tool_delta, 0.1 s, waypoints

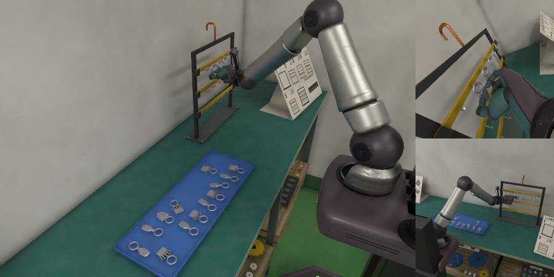R 14 433 1192, -84 32 44, 45 -3 89, 17, tips 18 24 107, 18 67 108, 6 45 62, -10 43 56, -22 42 51. Base. Camera 1496, -1 54 84, 100 1 0

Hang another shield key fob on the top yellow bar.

R500500500500500500506t500496500i500504500m500499501r500500500l500500500 B500500500
